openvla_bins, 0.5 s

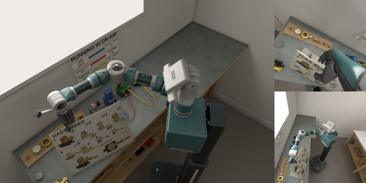R -370 193 1108, 28 87 40, -45 -25 86, 40, tips 15 19 124, 21 74 125, 4 74 125, -13 75 121, -28 77 109. Base. Camera 1227, -3 -64 -77

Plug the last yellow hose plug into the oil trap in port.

133 143 135 128 128 128 107 128 128 128 128 128 128 128 128 128 128 128 128 128 128 128 128 128 128
